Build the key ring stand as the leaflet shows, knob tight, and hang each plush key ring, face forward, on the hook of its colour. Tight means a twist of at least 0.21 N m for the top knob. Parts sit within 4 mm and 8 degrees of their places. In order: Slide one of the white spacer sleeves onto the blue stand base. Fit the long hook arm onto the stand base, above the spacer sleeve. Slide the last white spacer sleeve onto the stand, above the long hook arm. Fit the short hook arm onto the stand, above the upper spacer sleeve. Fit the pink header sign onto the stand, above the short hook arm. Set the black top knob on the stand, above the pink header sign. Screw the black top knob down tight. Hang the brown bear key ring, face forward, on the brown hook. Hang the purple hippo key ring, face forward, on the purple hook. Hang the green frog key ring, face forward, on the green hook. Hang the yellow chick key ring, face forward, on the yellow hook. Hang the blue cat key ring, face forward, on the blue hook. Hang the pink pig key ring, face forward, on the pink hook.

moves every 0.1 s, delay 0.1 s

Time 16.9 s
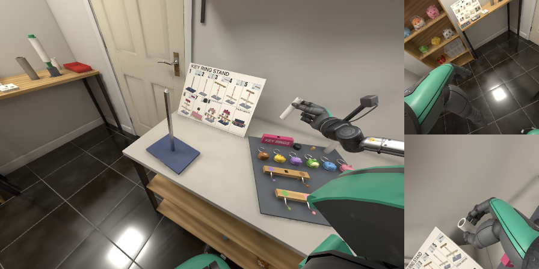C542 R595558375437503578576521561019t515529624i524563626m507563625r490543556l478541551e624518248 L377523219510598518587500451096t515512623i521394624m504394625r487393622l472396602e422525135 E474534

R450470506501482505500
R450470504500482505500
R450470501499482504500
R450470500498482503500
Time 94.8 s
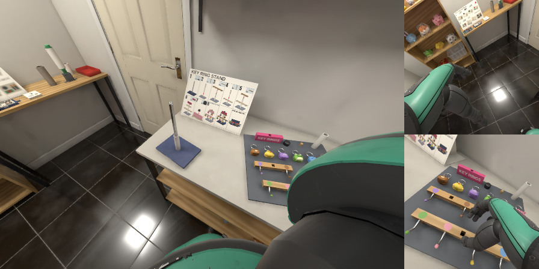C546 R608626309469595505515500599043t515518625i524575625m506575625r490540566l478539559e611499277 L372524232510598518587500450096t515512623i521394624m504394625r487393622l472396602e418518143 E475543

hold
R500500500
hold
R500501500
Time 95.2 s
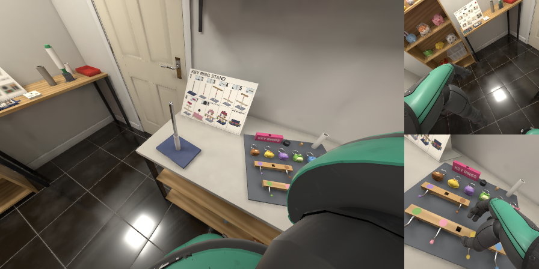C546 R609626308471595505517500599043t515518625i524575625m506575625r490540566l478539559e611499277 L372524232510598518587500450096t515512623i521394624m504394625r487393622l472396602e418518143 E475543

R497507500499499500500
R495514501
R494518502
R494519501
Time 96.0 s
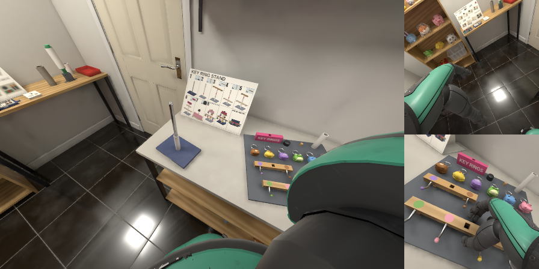C546 R606637308471596504516501599043t515518625i524575625m506575625r490540566l478539559e615509279 L372524232510598518587500450096t515512623i521394624m504394625r487393622l472396602e418518143 E475543

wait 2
Rt500504500i500498500m500497500
Rt500506500i500495500m500495500
Rm500495500
Rt500505500i500495500m500495500
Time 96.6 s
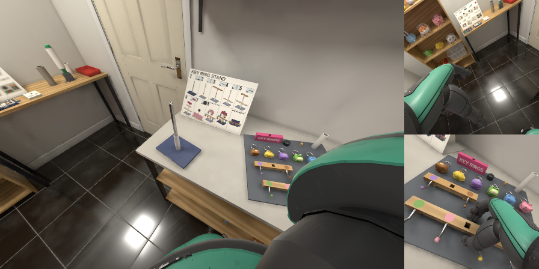C546 R606637308471596504516501599035t515522625i524572625m506572625r490540566l478539559e615508279 L372524232510598518587500450096t515512623i521394624m504394625r487393622l472396602e418518143 E475543

Rt500505500i500495500m500495500
Rt500505500i500495500m500495500
Rt500505500i500495500m500495500
Rt500506500i500495500m500495500
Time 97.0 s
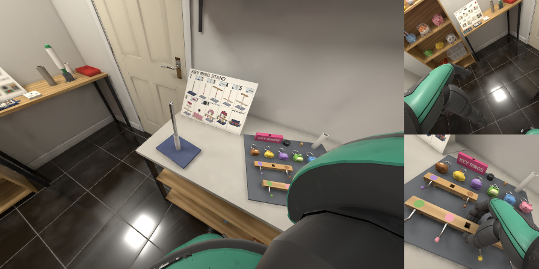C546 R606637308471596504516501599025t515527625i524567625m506566626r490540566l478539559e615508279 L372524232510598518587500450096t515512623i521394624m504394625r487393622l472396602e418518143 E475543

Rt500502499i499500500m500499499
Rt501512496i499496498m500495497r500500499l501500499
Rt502523492i498491497m500490495r500500497l501500497
Rt503529489i498486496m500486494
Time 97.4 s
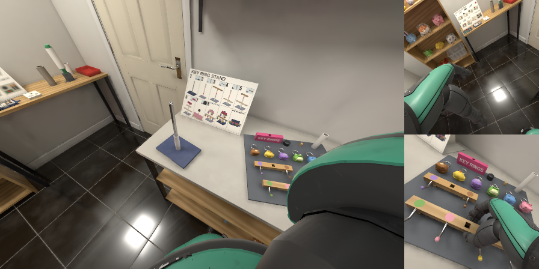C546 R606637308471596504516501599022t515529624i523566625m506565625r490540565l479539559e615508279 L372524232510598518587500450096t515512623i521394624m504394625r487393622l472396602e418518143 E475543

R500498500500499500500r500500497
R499488500r500500497l501500498
R497477499501499501500l501501498
R487472494505494503500r500500497l500501498
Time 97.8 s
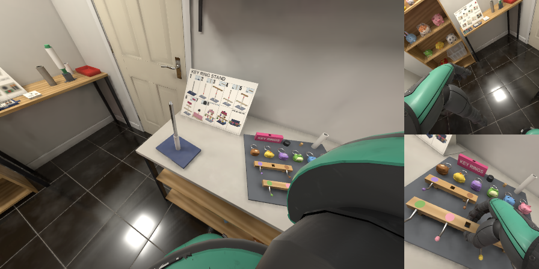C546 R605632308470595504515500599020t515530624i523565625m507565625r490540561l479539555e613504278 L372524232510598518587500450096t515512623i521394624m504394625r487393622l472396602e418518143 E475543

R476473488510488506500i499486495r500500497l500500498
R468477483514484508500
R464480480516481510500r500501497l500501498
R461482479516480511500
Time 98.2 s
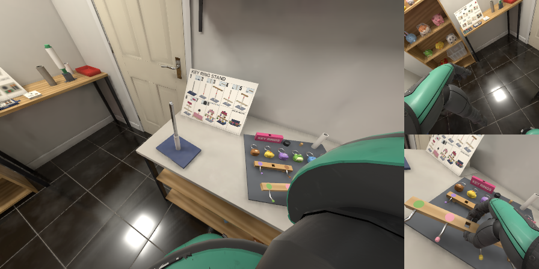C546 R592621302459590514494482598020t515530624i524565625m507565625r490540558l479540553e613501277 L372524232510598518587500450096t515512623i521394624m504394625r487393622l472396602e418518143 E475543

R461483480516480510500
R461483481517480510500
R462484483518480510500i498487496r499501499l500501499
R463485484519481510500
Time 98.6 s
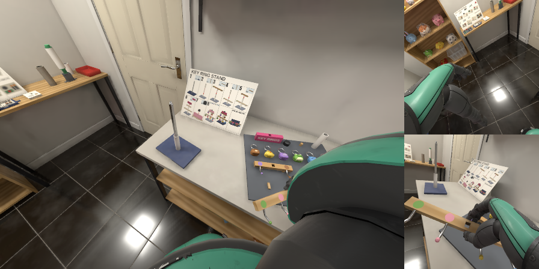C546 R575613294441578521471456585020t515530624i524565625m507565625r490541557l479541552e615507278 L372524232510598518587500450096t515512623i521394624m504394625r487393622l472396602e418518143 E475543

R464486486520482509500
R465487488521483509500r500502499
R466488490521483509500
R467489491521484508500
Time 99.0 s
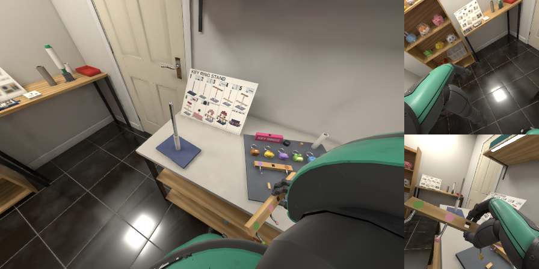C546 R559607288426562525460429557020t515530624i524565625m507565625r490543556l478542551e617516279 L372524232510598518587500450096t515512623i521394624m504394625r487393622l472396602e418518143 E475543

R468489493522485508500
R469490494523486508500
R470491495523486507500
R471491496523486507500
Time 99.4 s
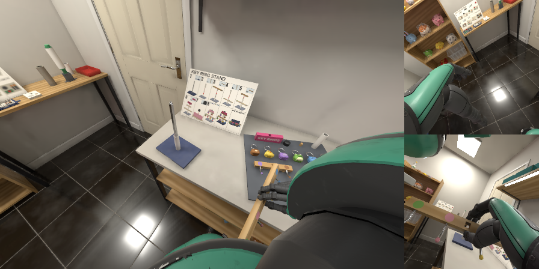C546 R545602285414544526460411521020t515530624i524565625m507565625r490543556l478542551e618524281 L372524232510598518587500450096t515512623i521394624m504394625r487393622l472396602e418518143 E475543

R471491498523487507500
R470491499523488507500
R470490499523488507500
R471490499524488507500
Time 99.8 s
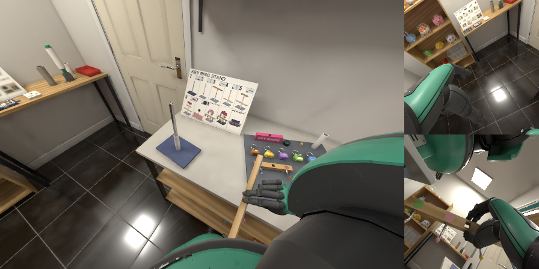C546 R532597284406526522470406481020t515530624i524565625m507565625r490543556l478542551e618532283 L372524232510598518587500450096t515512623i521394624m504394625r487393622l472396602e418518143 E475543

R471490500524489507500
R471490502524489507500
R471489502524489507500
R471489503525490507500
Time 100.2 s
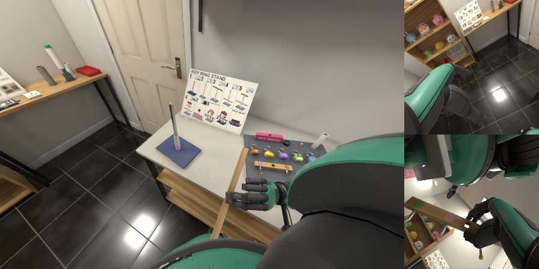C546 R519592284401508512486418445020t515530624i524565625m507565625r490543556l478542551e616538287 L372524232510598518587500450096t515512623i521394624m504394625r487393622l472396602e418518143 E475543

R471489503525491507500
R472489504525491507500
R472488505525491507500
R471488506525491507500
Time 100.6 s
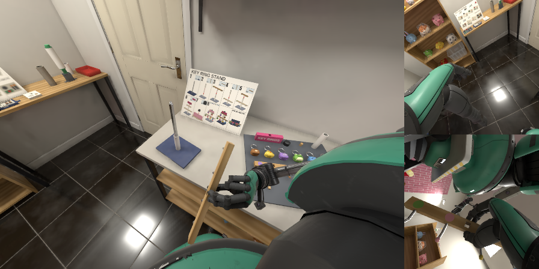C546 R506587285400495499504444417020t515530624i524565625m507565625r490543556l478542551e613545291 L372524232510598518587500450096t515512623i521394624m504394625r487393622l472396602e418518143 E475543

R473488506523492506500t504527490
R484492504514495503500
R495497501
hold
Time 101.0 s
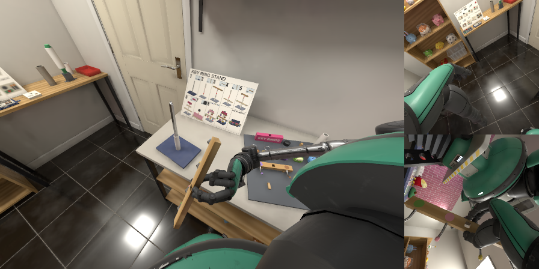C546 R499583287401491489513465407020t516530624i525565625m507565625r490543556l478542551e610548295 L372524232510598517587500450096t515512623i521394624m504394625r487393622l472396602e418518143 E475543

R501500499500500500500
hold
R498499501502499500500
R487494504510496502500
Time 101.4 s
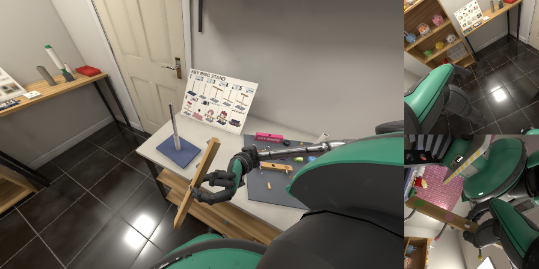C546 R498583287401491489514466407020t516530624i525565625m507565625r490543556l478542551e609549295 L372524232510598518587500450096t515512623i521394624m504394625r487393622l472396602e418518143 E475543

R476489507520493505500
R471486509525492505500e481508520
R471485509526492505500e479504522
R471485510526492505500
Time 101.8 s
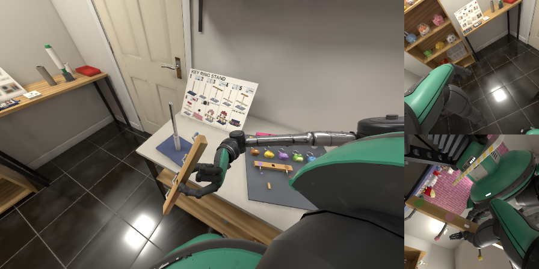C546 R489578289404489476525495403020t516530624i525565625m507565625r490543556l478542551e604552300 L372524232510598518587500450096t515512623i521394624m504394625r487393622l472396602e418518143 E475543

R471484510526492504500
R471484511526492503500
R471484512526492503500
R471484512526492503500
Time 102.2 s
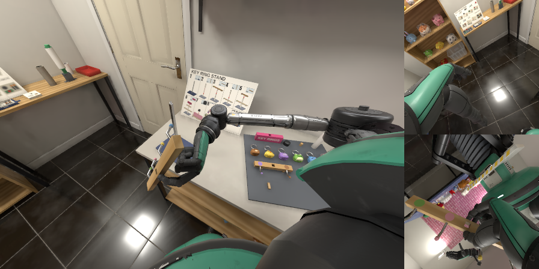C546 R475571293409497459537538415020t516530624i525565625m507565625r490543556l478542551e590552313 L372524232510598518587500450096t515512623i521394624m504394625r487393622l472396602e418518143 E475543

R470485513526492502500
R470485514527492501500
R470485514527492500500
R470486514526493499500e463477517
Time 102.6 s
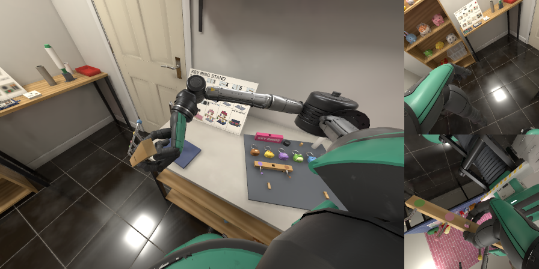C546 R463566298414511450544565438020t516530624i525565625m507565625r490543556l478542551e578549320 L372524232510598517587500450096t515512623i521394624m504394625r487393622l472396602e418518143 E475543

R470487515526493498500e462474514
R470488516527493497500e460472511
R470489516527494496500
R472490517526494495500
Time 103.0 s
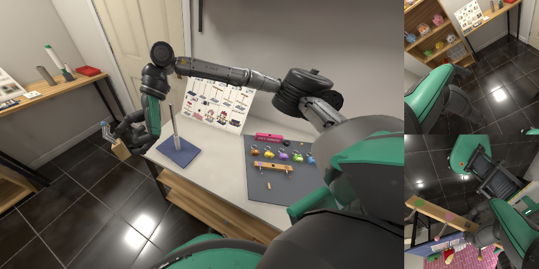C546 R449561305421537451552582478020t516530624i525565625m507565625r490543556l478542551e556536327 L372524232510598517587500450096t515512623i521394624m504394625r487393622l472396602e418518143 E475543

R476490519526494494500
R483491523526493493500
R491493526526492492500
R500495529525492492500
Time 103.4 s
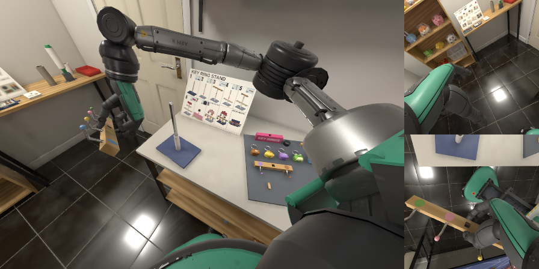C546 R441558315431561462560578516020t516530624i525565625m507565625r490543556l478542551e542524326 L372524232510598518587500450096t515512623i521394624m504394625r487393622l472396602e418518143 E475543

R507496531524492491500
R514497534524491489500
R519499536523490488500
R525500538522490487500
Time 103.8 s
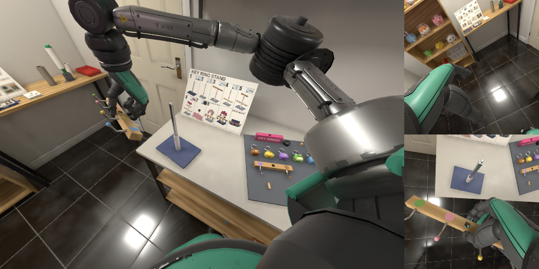C546 R446558330446581479566557550020t516530624i525565625m507565625r490543556l478542551e539516324 L372524232510598518587500450096t515512623i521394624m504394625r487393622l472396602e418518143 E475543

R531501540522491487500
R536502542522491486500e518487498
R538503542521490486500
R536504537518491487500
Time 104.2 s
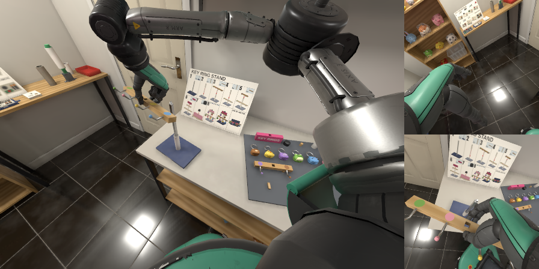C546 R459558347463593499565527571020t516530624i525565625m507565625r490543556l478542551e544511323 L372524232510598518587500450096t515512623i521394624m504394625r487393622l472396602e418518143 E475543

R532504531515493489500
R524504523511495492500
R516502515507497494500
R508501507504498497500
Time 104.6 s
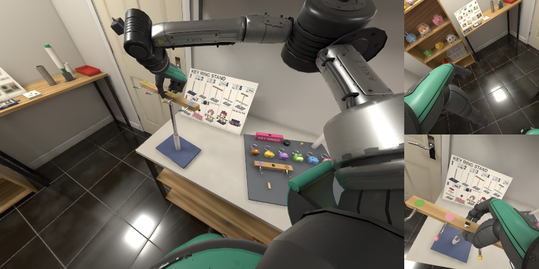C546 R472560361476596516560502580020t516530624i525565625m507565625r490543556l478542551e553509323 L372524232510598518587500450096t515512623i521394624m504394625r487393622l472396602e418518143 E475543

hold
hold
hold
R501500500
R501501500t502526490m498487495
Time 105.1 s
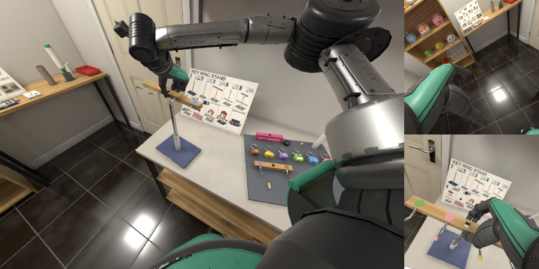C546 R472560361476596517559500581020t516530624i525565625m507565625r490543556l478542551e554509323 L372524232510598518587500450096t515512623i521394624m504394625r487393622l472396602e418518143 E475543

R501504498501500500500
R501507496
R502508496501499501500
R501509497501499501500
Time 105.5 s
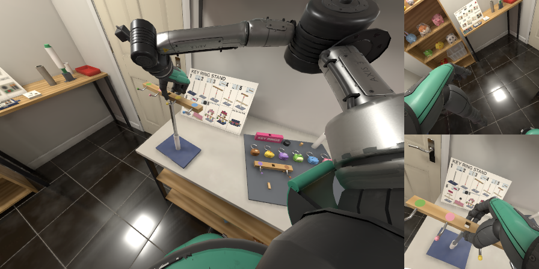C546 R473562360476595518559499581020t516530624i524565625m506565625r490543556l478542551e555510323 L372524232510598518587500450096t515512623i521394624m504394625r487393622l472396602e418518143 E475543

R501508499501500500500
R500507500
R500507500
R500507499
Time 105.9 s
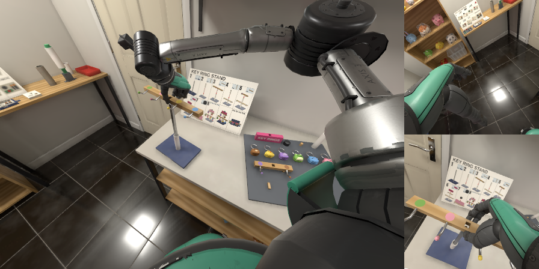C546 R473566360476595519559499581020t516530624i524565625m506565625r490543556l478542551e555512324 L372524232510598518587500450096t515512623i521394624m504394625r487393622l472396602e418518143 E475543

R500507499
R500507500
R500507500
R501507500
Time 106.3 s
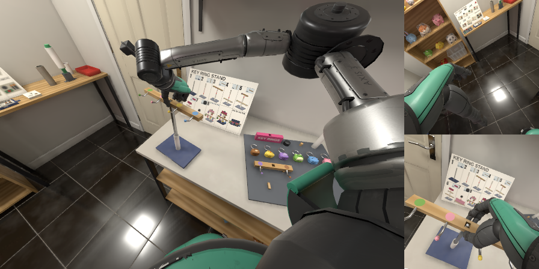C546 R473569360476595519559499581020t516530624i524565625m506565625r490543556l478542551e554513324 L372524232510598518587500450096t515512623i521394624m504394625r487393622l472396602e418518143 E475543

R501504500
hold
hold
hold
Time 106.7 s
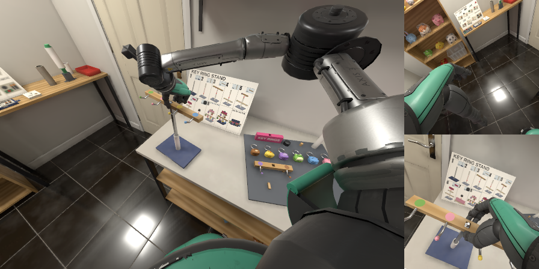C546 R473570360476595519559499581020t516530624i524565625m506565625r490543556l478542551e554514324 L372524232510598518587500450096t515512623i521394624m504394625r487393622l472396602e418518143 E475543

hold
R500507500500499500500
R501515500500498499500t501526490i498486495m500488495
R501524500
R500532500
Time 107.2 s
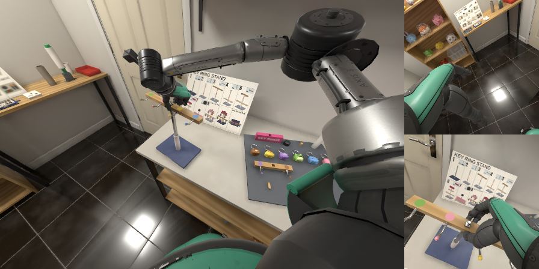C546 R473575360476595519557498582020t516529624i524565625m506565625r490543556l478542551e554516325 L372524232510598518587500450096t515512623i521394624m504394625r487393622l472396602e418518143 E475543

R501537500
R501537500
R501537500
R501537500
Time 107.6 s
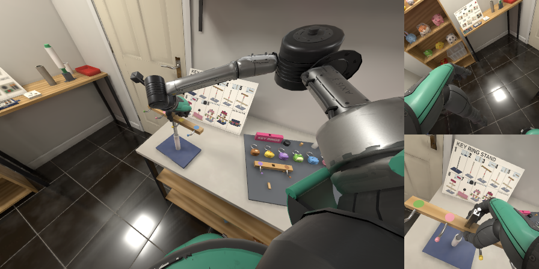C546 R473590360476595519557498582020t515529624i525564625m506565625r490543556l478542551e552523326 L372524232510598518587500450096t515512623i521394624m504394625r487393622l472396602e418518143 E475543

R501537500
R501536500e492513501
R502530500
R502522500
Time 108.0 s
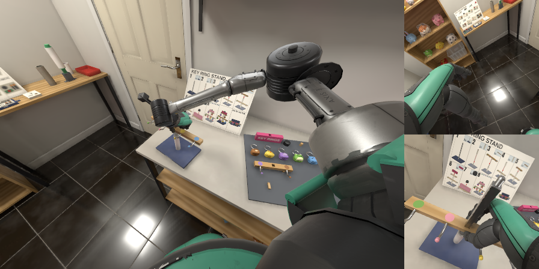C546 R473606360476595518557498582020t515529624i525564625m506565625r490543556l478542551e548529327 L372524232510598518587500450096t515512623i521394624m504394625r487393622l472396602e418518143 E475543

R501516499
R501512500
R502507500
hold
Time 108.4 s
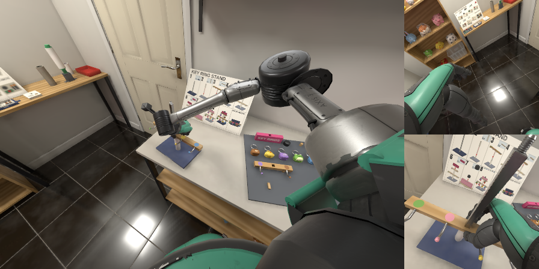C546 R473612360476595519557498582020t515529624i525564625m506565625r490543556l478542551e547532327 L372524232510598518587500450096t515512623i521394624m504394625r487393622l472396602e418518143 E475543

hold
R501503500
Rt501520494i498490497m499491497
Rt500507498i499497499m500497499
Rt500499500i500501500m500501500
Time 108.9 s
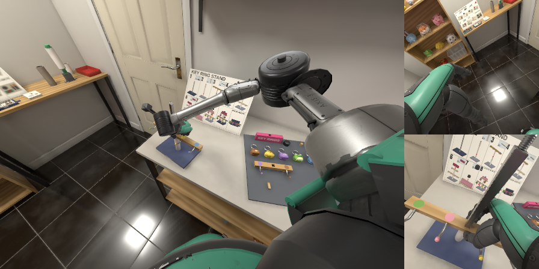C545 R473612360476595519557498582021t515529624i524565625m506565625r490543556l478542551e547532327 L372524232510598518587500450096t515512623i521394624m504394625r487393622l472396602e418518143 E475543

Rt500499500i500501500m500501500
Rt500498500i500502500m500502500
Rt500498500i500502500m500502500
Rt500494500i500506500m500506500r500499501l500499501
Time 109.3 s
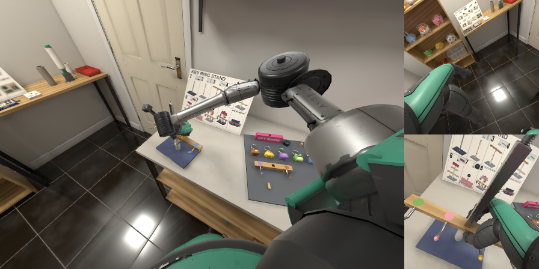C546 R473613360476595518557498582025t516526624i524567625m506567625r490543556l478542551e547532327 L372524232510598518587500450096t515512623i521394624m504394625r487393622l472396602e418518143 E475543

Rt500491500i500508500m500508500r500499502l500500503
Rt500493500m500507500r500498506l500499504
Rr500499504l501497504
Rr500498506l501498505
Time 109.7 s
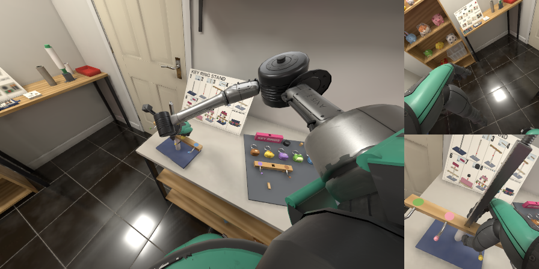C546 R473613360476595519557498582041t515519624i524574625m506575625r490542560l478541554e547532327 L372524232510598518587500450096t515512623i521394624m504394625r487393622l472396602e418518143 E475543

Ri499501500r500499505l500500503
R501498500l500500503
R503489498
R507480497r500500501
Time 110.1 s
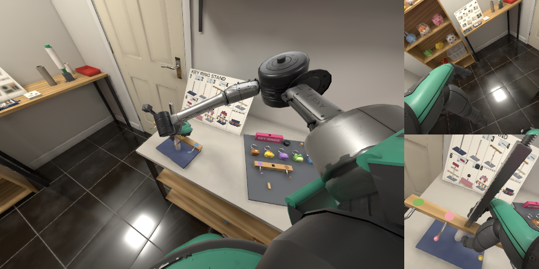C546 R473612360476595519557498582043t515518624i524575625m506575625r490540565l478540558e548531327 L372524232510598518587500450096t515512623i521394624m504394625r487393622l472396602e418518143 E475543

R514477502497499502500
R523479510492499505500
R537485522486499508500
R548492531481499512500
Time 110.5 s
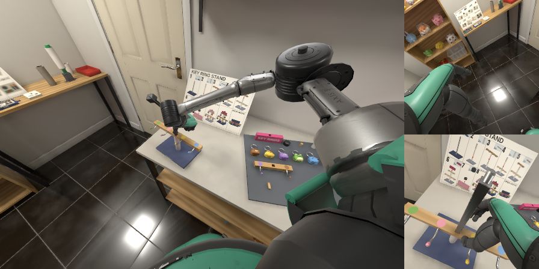C545 R481603362471595511556507582043t515518624i523576625m506575625r490540566l478539559e564527326 L372524232510598518587500450096t515512623i521394624m504394625r487393622l472396602e418518143 E475543

R556495530481500517500
R560496522483502521500
R561497512486504523500
R562498505489505524500
